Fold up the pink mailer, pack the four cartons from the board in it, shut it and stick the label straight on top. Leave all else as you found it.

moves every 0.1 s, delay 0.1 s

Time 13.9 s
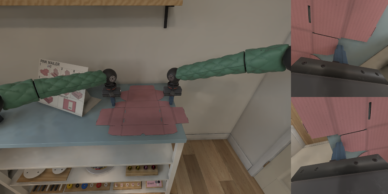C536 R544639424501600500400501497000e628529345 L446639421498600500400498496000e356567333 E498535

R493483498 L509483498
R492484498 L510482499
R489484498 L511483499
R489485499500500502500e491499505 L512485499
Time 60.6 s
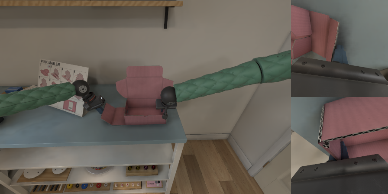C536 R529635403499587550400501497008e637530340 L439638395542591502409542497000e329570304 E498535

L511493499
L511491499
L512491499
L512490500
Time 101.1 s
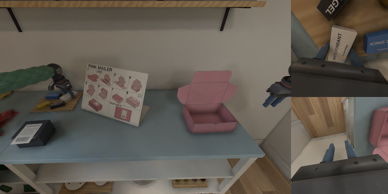C536 R661607379499599514400500494034e695553249 L360637445507599512410501544055e335558315 E498535

L499499499500500500490
L499499499500500500490
L499496499500500500490
L499489499
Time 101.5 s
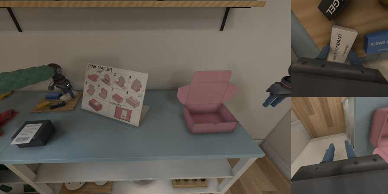C536 R661607379499599514400500494034e695553249 L360637445507599513410501544055e335558315 E498535

L499474498
L500452495
L506444485500499501500e495480493
L515454465501498501500e484480478
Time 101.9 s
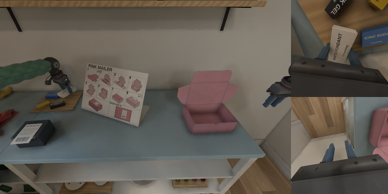C536 R661607379499599514400500494034e695553248 L361623444506599513410500544055e334555313 E498535

L523475447500496502500e478489469
L526488438500496502500e477494465
L528494437500496502500e480496467
L531497437499495501500e483499470
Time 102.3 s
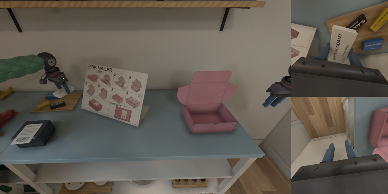C536 R661606379499599514400500494034e695553249 L371613422502599515408496539055e324548299 E498535

L536495443499495501500
L545497450499496501500
R500499499 L554499458499496500500
L561499466500495499500e507499514
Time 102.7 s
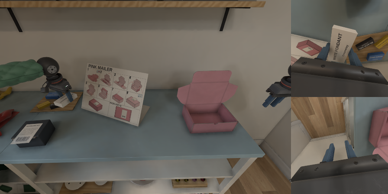C536 R661606380499599514400500494034e695553249 L388612400499599514406494532055e317547287 E498535

L563499472500495499500e512495523
L564499474499496499500e516494529
L566499473499496498500e519497533
L566499473500495498500e521499535
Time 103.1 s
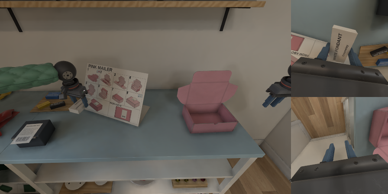C536 R661607380499599514400500494034e694553249 L415612388499599514404495526055e321545294 E498535

L564498474500495499500e526496539
L563500474500496499500e530496541
L563498475500496499500e532497542
L565498473500495499500e537498545
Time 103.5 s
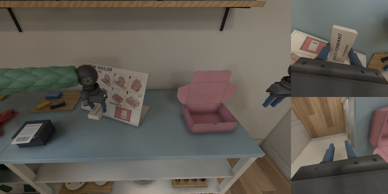C536 R661607379499599514400500494034e694553249 L443612377499599514402496519055e330544308 E498535

L563498474500495499500e539497544
L563499474500496498500e545496544
L564498474500496498500e551497545
L563498476500495499500e553497544
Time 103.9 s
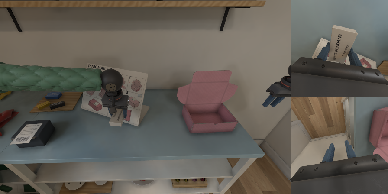C536 R660607379499599514400500494034e694553249 L470613366499599514401497512055e346542326 E498535

L565498479500495499500e559500544
L566498488500496499500e565502542
L567499498500497499500e568503539
L566499509500497499500e568503534
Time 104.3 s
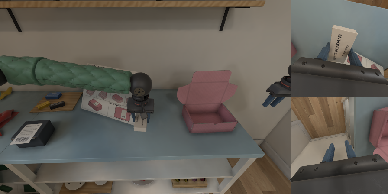C536 R660607379499599514400500494034e694553249 L498613359499599514400498505055e370540344 E498535

L565500517500497499500e567503529
L565500521500497499500e567506525
L565499522501498499500e567507521
L563499522501498499500e565506516
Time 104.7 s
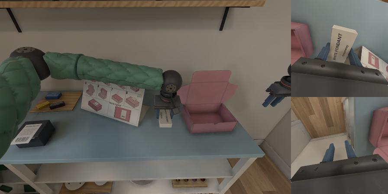C536 R660607379499599514400500494034e693553249 L526613366499599513400498501055e398541356 E498535

L564499523501497499500e566507513
L564499523501497499500e569510510
L563498523501498499500e566508506
L564500523501498499500e570511503
